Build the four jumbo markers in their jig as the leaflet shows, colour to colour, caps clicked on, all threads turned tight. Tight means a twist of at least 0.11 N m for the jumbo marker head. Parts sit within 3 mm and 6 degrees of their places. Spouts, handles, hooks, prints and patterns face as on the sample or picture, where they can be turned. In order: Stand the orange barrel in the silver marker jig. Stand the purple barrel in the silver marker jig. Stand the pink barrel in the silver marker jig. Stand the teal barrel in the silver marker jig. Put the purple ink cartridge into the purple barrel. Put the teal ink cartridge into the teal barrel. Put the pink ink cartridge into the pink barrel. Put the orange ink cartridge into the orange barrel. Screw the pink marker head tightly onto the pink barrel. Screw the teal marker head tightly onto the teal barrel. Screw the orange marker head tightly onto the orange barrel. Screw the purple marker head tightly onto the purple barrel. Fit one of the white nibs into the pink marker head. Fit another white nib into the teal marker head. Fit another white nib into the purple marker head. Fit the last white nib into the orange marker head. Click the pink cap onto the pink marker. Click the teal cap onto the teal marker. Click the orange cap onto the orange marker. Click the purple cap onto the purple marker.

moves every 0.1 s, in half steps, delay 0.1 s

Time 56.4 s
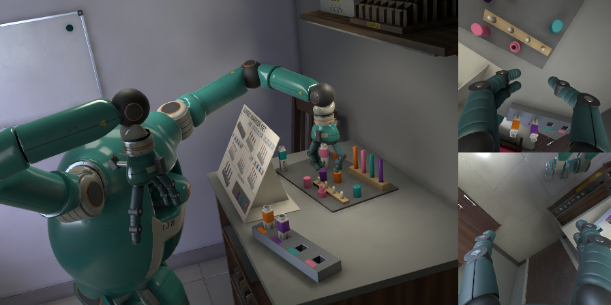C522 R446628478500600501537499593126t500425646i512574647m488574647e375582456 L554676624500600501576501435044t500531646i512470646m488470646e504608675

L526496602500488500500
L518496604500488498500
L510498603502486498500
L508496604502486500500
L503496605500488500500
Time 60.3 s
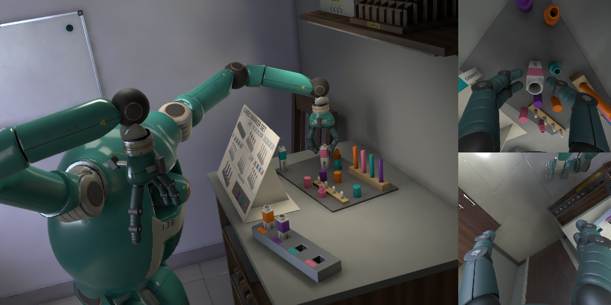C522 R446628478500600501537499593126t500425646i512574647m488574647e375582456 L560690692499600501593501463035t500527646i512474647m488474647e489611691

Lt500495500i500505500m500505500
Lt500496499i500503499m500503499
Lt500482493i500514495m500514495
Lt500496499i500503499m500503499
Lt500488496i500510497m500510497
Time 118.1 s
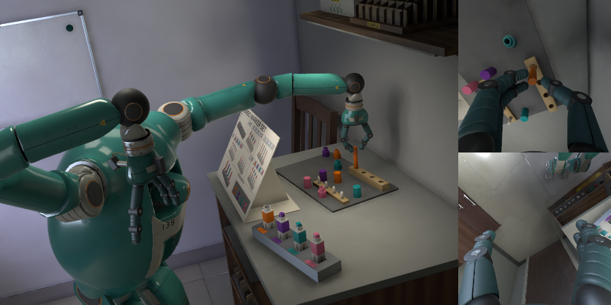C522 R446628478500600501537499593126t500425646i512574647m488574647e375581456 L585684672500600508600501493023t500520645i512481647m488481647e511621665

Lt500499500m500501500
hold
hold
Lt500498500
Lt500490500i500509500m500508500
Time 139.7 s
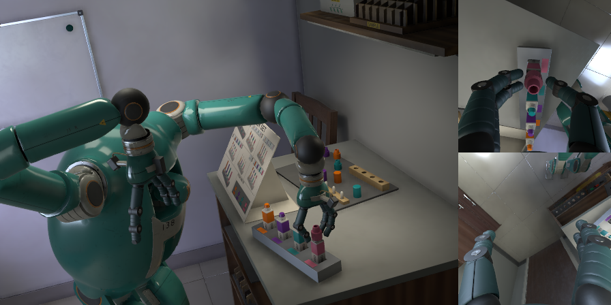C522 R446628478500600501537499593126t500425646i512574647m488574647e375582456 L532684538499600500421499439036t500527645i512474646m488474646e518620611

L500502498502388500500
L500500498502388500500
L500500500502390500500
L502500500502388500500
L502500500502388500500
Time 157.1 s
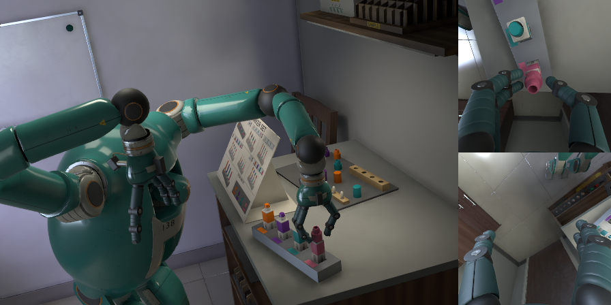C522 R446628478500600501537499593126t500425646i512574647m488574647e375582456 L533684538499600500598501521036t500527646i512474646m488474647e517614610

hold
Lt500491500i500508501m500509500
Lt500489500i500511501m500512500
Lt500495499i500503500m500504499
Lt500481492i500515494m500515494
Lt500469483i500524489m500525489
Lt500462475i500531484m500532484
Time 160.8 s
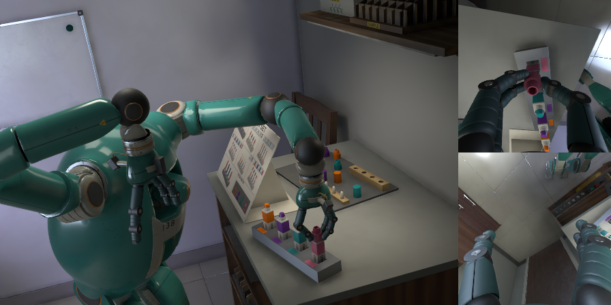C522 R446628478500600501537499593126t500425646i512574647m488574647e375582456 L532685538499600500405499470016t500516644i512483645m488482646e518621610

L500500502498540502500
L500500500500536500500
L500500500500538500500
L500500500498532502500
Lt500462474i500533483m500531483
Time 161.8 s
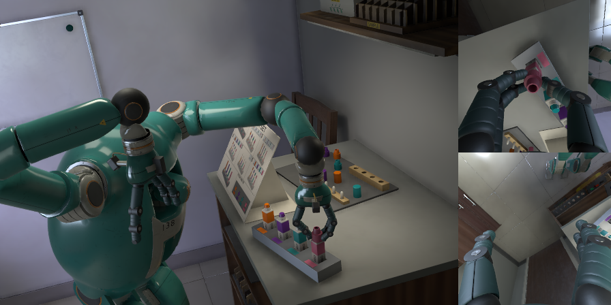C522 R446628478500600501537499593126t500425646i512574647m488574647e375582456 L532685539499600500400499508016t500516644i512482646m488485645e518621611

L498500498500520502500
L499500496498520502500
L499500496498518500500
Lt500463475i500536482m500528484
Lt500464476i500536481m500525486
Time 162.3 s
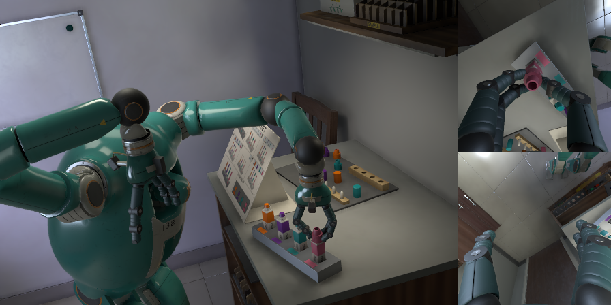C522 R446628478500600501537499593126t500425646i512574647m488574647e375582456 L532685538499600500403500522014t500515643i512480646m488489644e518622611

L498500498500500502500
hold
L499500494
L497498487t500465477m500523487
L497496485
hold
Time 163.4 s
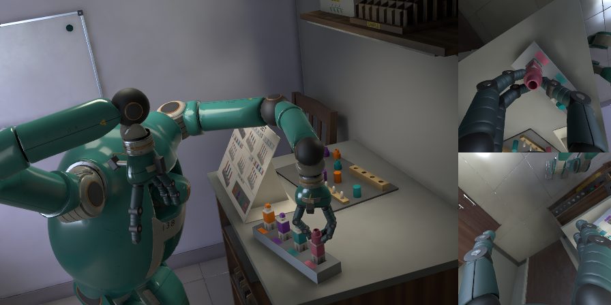C522 R446628478500600501537499593126t500425646i512574647m488574647e375582456 L532685537499600500405499530013t500515643i512480646m488490644e518622610

L497498495500538502500t500465478m500519490
L497498495498532500500m500512494
Lt500470482i500538481m500506497
Lt500474485i500537482m500503498
L496500491500502502500t500476487i500535483m500502499
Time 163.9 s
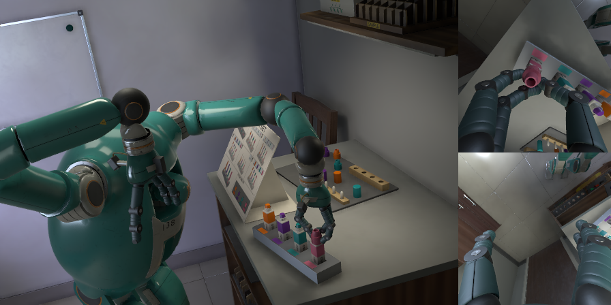C522 R446628478500600501537499593126t500425646i512574647m488574647e375582456 L532684538499600500416500554004t500512642i512477647m488504637e518621610

Lt500478488i500534484m500501500
Lt500478489i500533485m500500501
Lt500488495i500518494m500500499
Lt500499500i500501500m500500499
Lt500501500i500499500m500499500
Lt500502499i500498500m500497500
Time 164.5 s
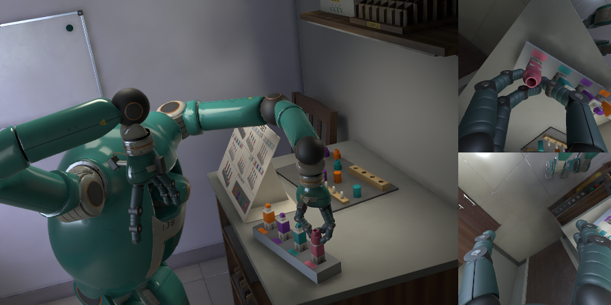C522 R446628478500600501537499593126t500425646i512574647m488574647e375582456 L532684538499600500416499555007t500514644i512476647m488504637e518621610

Lt500502499i500497500m500496501
Lt500508501i500493500m500482505
Lt500513501i500493499m500470508
Lt500512502i500497500m500463509
Lt500506501i500502500m500465507
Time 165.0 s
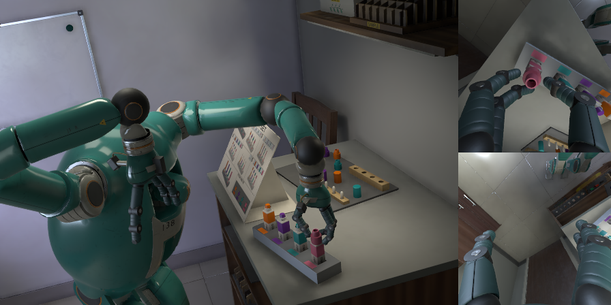C522 R446628478500600501537499593126t500425646i512574647m488574647e375582456 L532684537499600500417499555030t500525644i512469647m488487642e518621609

L500500498t500502501i500503500m500483503
Lm500501501
Lm500509500
L500498500
hold
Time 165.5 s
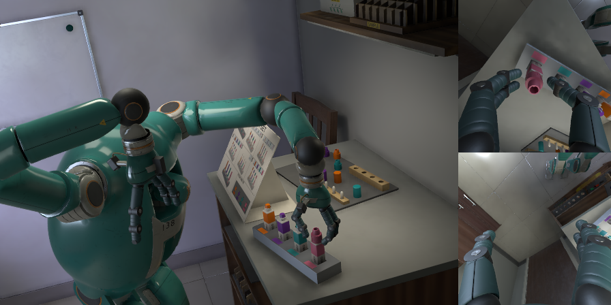C522 R446628478500600501537499593126t500425646i512574647m488574647e375582456 L532684537499600500416499555042t500529645i512472647m488469647e518621609

L500488500
L500472500
L507462516500492500500
L521466546500478500500
L533478573500466500500
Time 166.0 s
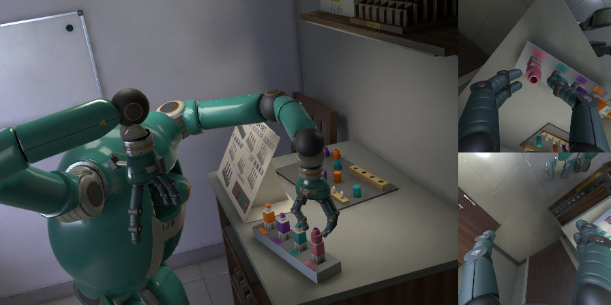C522 R446628478500600501537499593126t500425646i512574647m488574647e375582456 L533678539499600500414499551041t500529645i512472647m488472647e518618610

L540490587500462500500
L541500591500460500500
L541506591500460500500
L542508589502462500500
L541508591502462500500
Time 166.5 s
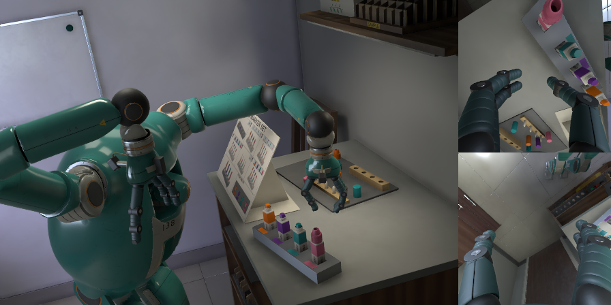C522 R446628478500600501537499593126t500425646i512574647m488574647e375582456 L543677562499600499402500518041t500529645i512472647m488472647e520617631

L541510591500460500500
L542510589500462500500e488494565
L540508589502462500500
L539508591500462500500
L537510592500462500500
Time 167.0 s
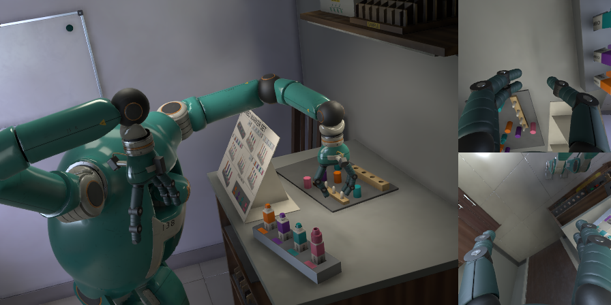C522 R446628478500600501537499593126t500425646i512574647m488574647e375582456 L554679587500600499402499482041t500529645i512472647m488472647e517616649

L534510594502462498500
L532510595502460498500
L528510596500460500500
L526508594500462500500
L523508597500462500500
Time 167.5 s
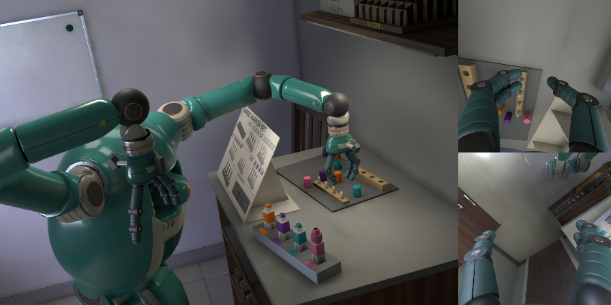C522 R446628478500600501537499593126t500425646i512574647m488574647e375582456 L563682613500600499415500448041t500529645i512472647m488472647e511616664

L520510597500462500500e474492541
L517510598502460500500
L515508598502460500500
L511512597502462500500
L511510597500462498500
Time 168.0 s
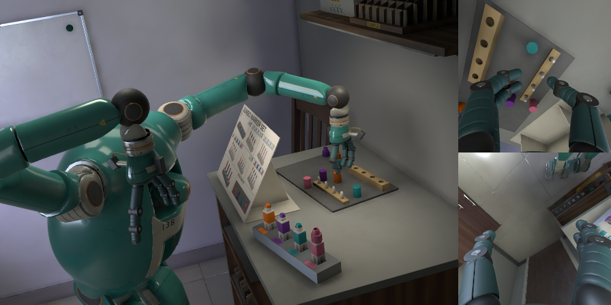C522 R446628478500600501537499593126t500425646i512574647m488574647e375581456 L567684639500600500439500421041t500529645i512472647m488472647e505615675

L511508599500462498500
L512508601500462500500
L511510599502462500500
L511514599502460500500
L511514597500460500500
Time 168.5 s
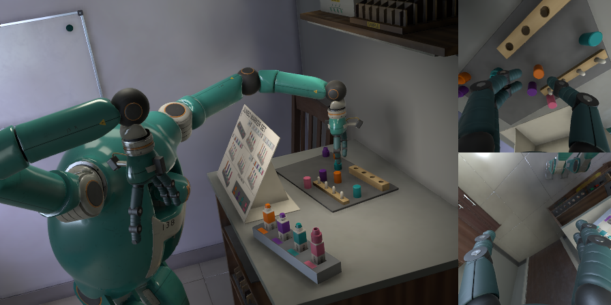C522 R446628478500600501537499593126t500425646i512574647m488574647e375581456 L570687666500600501471501404041t500529645i512472647m488472647e499616682

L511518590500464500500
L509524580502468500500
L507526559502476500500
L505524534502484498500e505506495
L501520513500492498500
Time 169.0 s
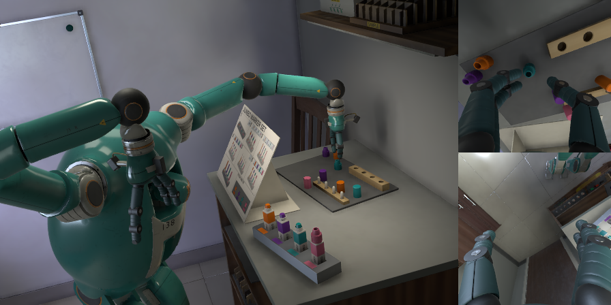C522 R446628478500600501537499593126t500425646i512574647m488574647e375582456 L572693686500600501500501400041t500529645i512472647m488472647e499620683

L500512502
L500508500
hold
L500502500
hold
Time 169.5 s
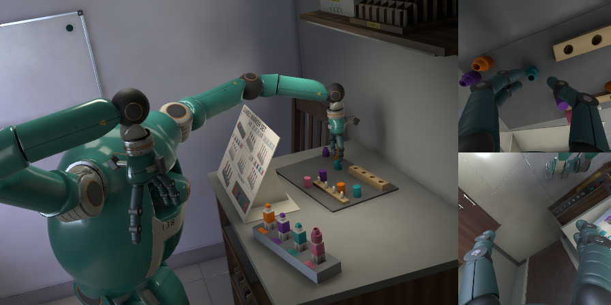C522 R446628478500600501537499593126t500425646i512574647m488574647e375581456 L572695687500600501502501400041t500529645i512472647m488472647e500621682

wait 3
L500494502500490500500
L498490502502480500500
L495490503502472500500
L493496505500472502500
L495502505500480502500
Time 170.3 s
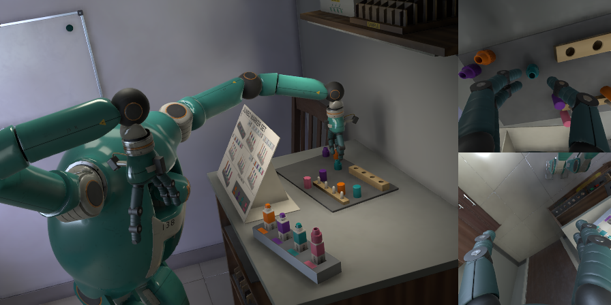C522 R446628478500600501537499593126t500425646i512574647m488574647e375581456 L572694687500600502515502401041t500529645i512472647m488472647e499620683

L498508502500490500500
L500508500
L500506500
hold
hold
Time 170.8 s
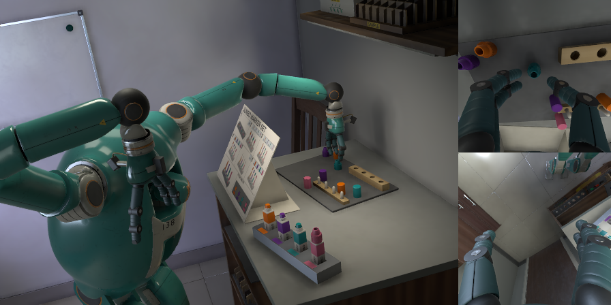C522 R446628478500600501537499593126t500425646i512574647m488574647e375581456 L571695688499600501524502403041t500529645i512472647m488472647e499620683

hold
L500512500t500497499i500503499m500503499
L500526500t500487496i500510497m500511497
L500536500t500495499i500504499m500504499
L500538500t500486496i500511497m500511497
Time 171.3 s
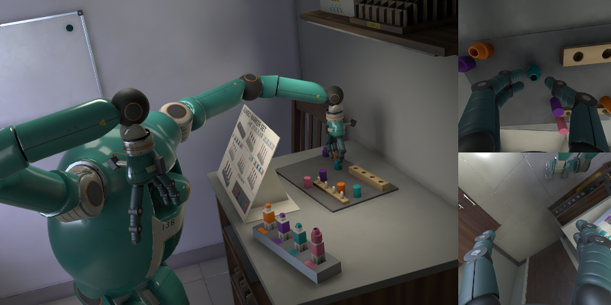C522 R446628478500600501537499593126t500425646i512574647m488574647e375581456 L571699688499600501524502403028t500522643i512477645m488477645e499621683

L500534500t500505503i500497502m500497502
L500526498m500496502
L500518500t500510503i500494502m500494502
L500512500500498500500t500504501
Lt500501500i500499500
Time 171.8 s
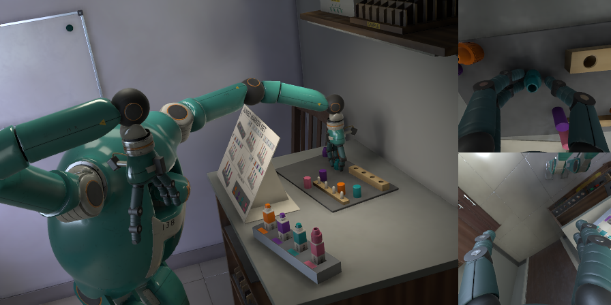C522 R446628478500600501537499593126t500425646i512574647m488574647e375581456 L571706688499600501524502403034t500526646i512475647m488476647e501625682

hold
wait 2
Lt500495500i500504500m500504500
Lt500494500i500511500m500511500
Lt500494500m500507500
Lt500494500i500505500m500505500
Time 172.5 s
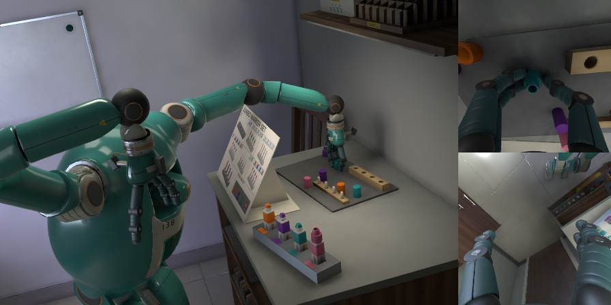C522 R446628478500600501537499593126t500425646i512574647m488574647e375581456 L571706688499600501525502403024t500522646i512481647m488481647e501625682

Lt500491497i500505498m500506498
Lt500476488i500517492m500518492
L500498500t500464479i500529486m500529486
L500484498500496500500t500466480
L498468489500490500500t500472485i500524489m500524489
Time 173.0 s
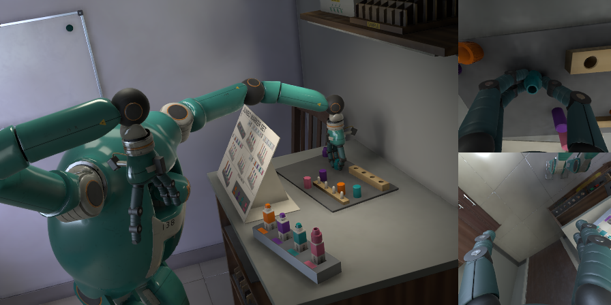C522 R446628478500600501537499593126t500425646i512574647m488574647e375581456 L571706688499600501525502403017t500517645i512483646m488483646e501625682

L493456466500480500500t500477489i500521491m500520492
L489452440500470500500
L487456421500466500500t500476488
L485464411500464502500
L484472404500462502500
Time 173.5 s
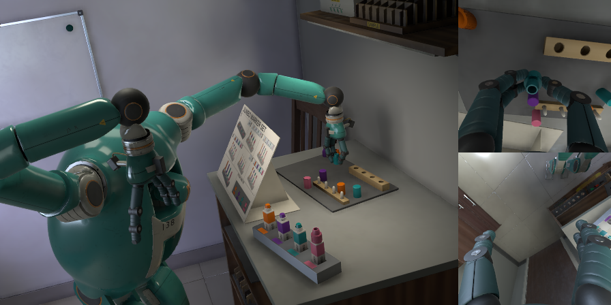C522 R446628478500600501537499593126t500425646i512574647m488574647e375581456 L569694674500600502547502412018t500517645i512483646m488483646e498618684

L484476404500460502500
L484480404500462500500
L483480402500462500500e517488479
L483482402500460502500e520490474
L481482402500460502500e521492472
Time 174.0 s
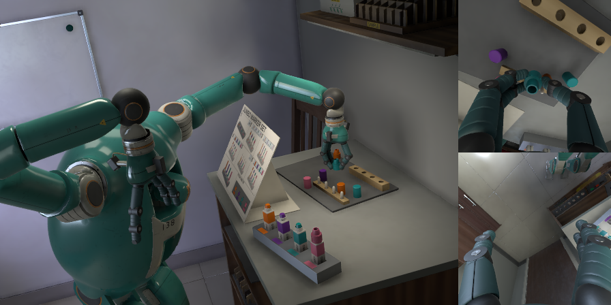C522 R446628478500600501537499593126t500425646i512574647m488574647e375581456 L564688648499600502575502434018t500517645i512483646m488483646e500614681

L479480403500462502500e521492470
L476482407500462502500
L473482408500462502500
L470480405500462500500
L467480407500460500500
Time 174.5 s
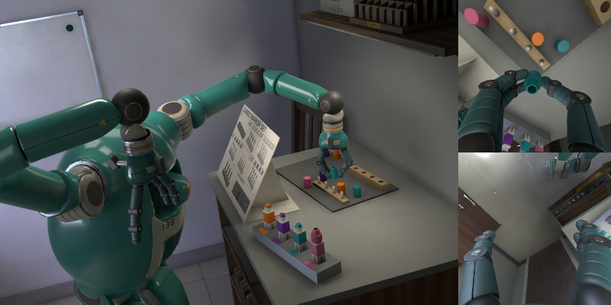C522 R446628478500600501537499593126t500425646i512574647m488574647e375581456 L558684622497600501593503464018t500517645i512483646m488483646e506613672

L465480408500460502500
L462482412500462502500
L460482411500462502500
L456480412500460502500e519486453
L454480414500462500500e517482451
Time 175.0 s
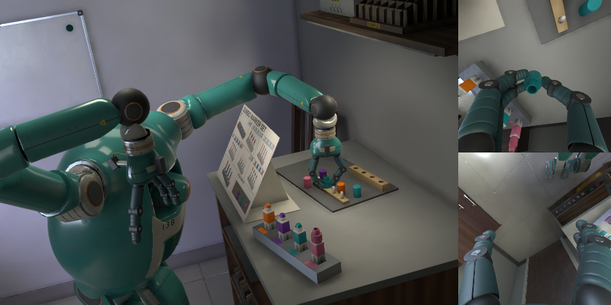C522 R446628478500600501537499593126t500425646i512574647m488574647e375581456 L548678597497600500600503499017t500517644i512483646m488483646e512612662

L451482415500462500500
L451482415500462502500
L451480415500462502500
L451482415500460500500
L451486415500460500500t500477489m500521491
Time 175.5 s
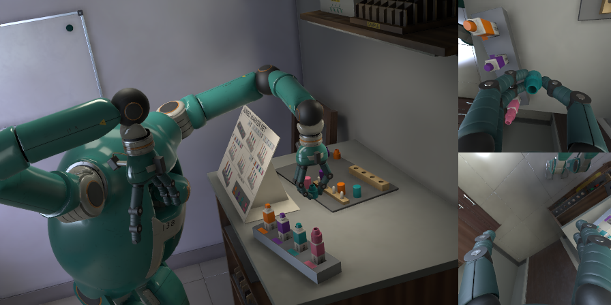C522 R446628478500600501537499593126t500425646i512574647m488574647e375582456 L535673574497600499594503534017t500517644i512483646m488483646e516608647

L451490415500462502500
L457498425500468502500
L466504439500472500500
L480512463500480500500e500496465
L490514481498488500500
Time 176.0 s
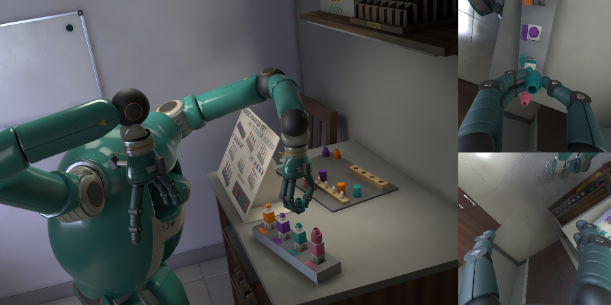C522 R446628478500600501537499593126t500425646i512574647m488574647e375582456 L524672555497600498580503560018t500517645i512483646m488483646e518607630

L495512493
L498510500
L500506500
hold
hold
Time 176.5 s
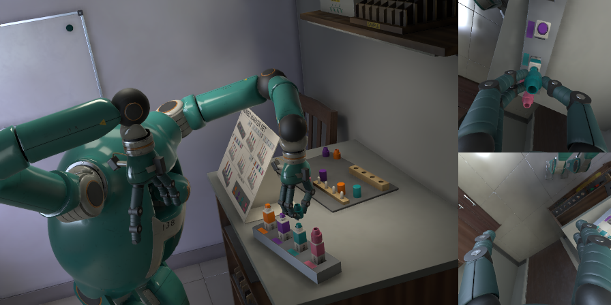C522 R446628478500600501537499593126t500425646i512574647m488574647e375582456 L524675553497600497578504563018t500517645i512483646m488483646e518607628

Li500522490
hold
L502500500502500500500
hold
L500500500
L498502502
L495506505
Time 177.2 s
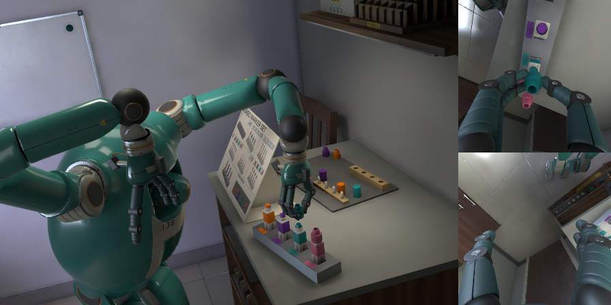C522 R446628478500600501537499593126t500425646i512574647m488574647e375582456 L524675553497600498578503563018t500517645i512483646m488483646e518607627

L492512510500500498500
L492516508
L497518505502500498500
L499518504
L498516502
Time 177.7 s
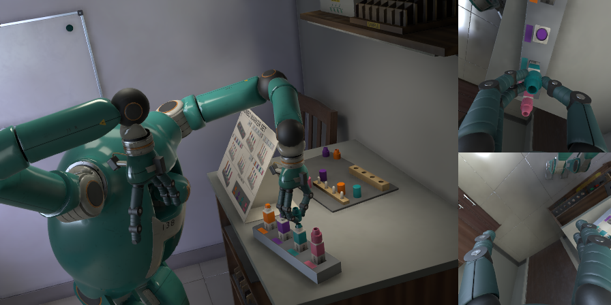C522 R446628478500600501537499593126t500425646i512574647m488574647e375582456 L522679555498600499578502563018t500517645i512483646m488483646e518608628

L498516500
L500518500
L502518500t500475487i500524489m500522490
L500518500t500469483i500527487m500525489
Lt500463477i500531483m500528486
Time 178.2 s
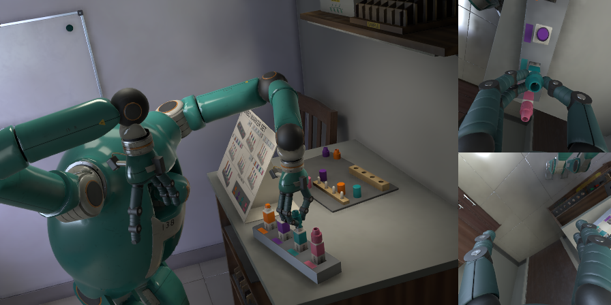C522 R446628478500600501537499593126t500425646i512574647m488574647e375582456 L522681555499600499578502563017t500519645i512484646m488485644e519609628

Lt500460473i500533481m500530485
Lt500459473i500534481
hold
L500512502
L502498502
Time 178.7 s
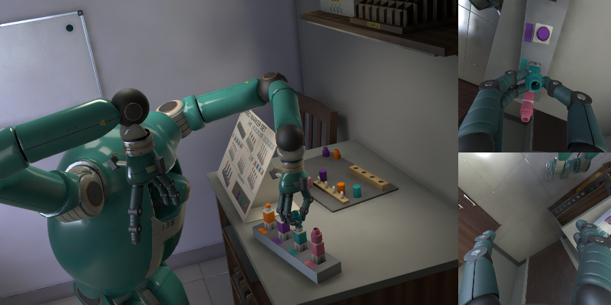C522 R446628478500600501537499593126t500425646i512574647m488574647e375582456 L522681555499600498578502563016t500518644i512484646m488486644e519610628

L502484502
L500476500
L500472500t500464478i500531483m500527486
L500480500t500469483i500527486m500523489
L500490500t500471485i500525488m500521491
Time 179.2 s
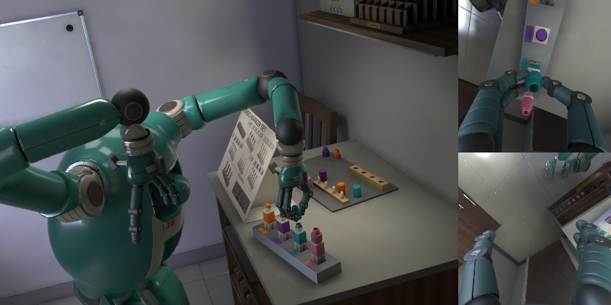C522 R446628478500600501537499593126t500425646i512574647m488574647e375582456 L522677555498600499578502563016t500518644i512484646m488485645e518608628

L500496500
hold
hold
L500500500
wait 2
L501510496500500498500
L502520492498500498500
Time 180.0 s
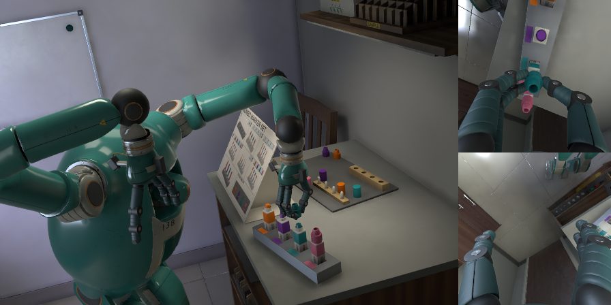C522 R446628478500600501537499593126t500425646i512574647m488574647e375582456 L522676555498600499578502563017t500518644i512483646m488485645e518607628

L501522494
L500520498
L500520500
L498520500
L498516500
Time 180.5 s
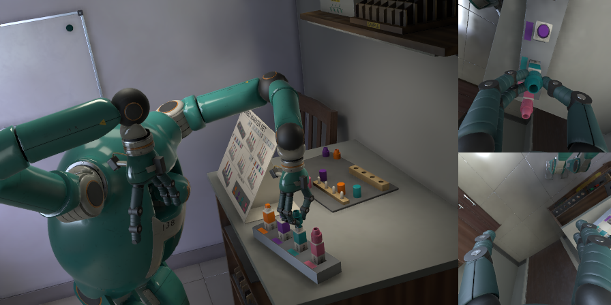C522 R446628478500600501537499593126t500425646i512574647m488574647e375582456 L523681554499600499578501563017t500518644i512483646m488485645e519609627

L500512500
hold
Lt500469483i500527486m500523489
Lt500466480i500531484m500526487
Lt500462476i500533481m500529485
